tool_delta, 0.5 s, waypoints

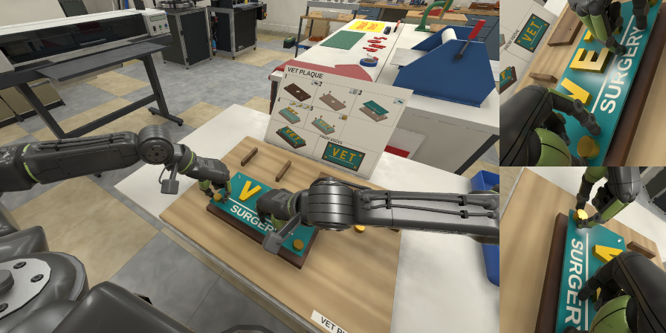R 49 458 258, 0 100 1, -61 -1 79, 20, tips 15 22 124, 15 70 126, 6 44 74, -10 40 66, -21 39 60. L -88 455 347, 0 100 1, -96 0 -29, 6, tips 1 -31 124, 31 -60 125, 7 -44 70, -10 -42 63, -22 -41 56. Base. Camera 529, 0 70 72, 100 0 0

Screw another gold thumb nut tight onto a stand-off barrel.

R500498515501500501499t504502500i500502500m500500500r500500500l500500500 L500500500500500500503t517500499i485499499m500500499r500500500l501500499
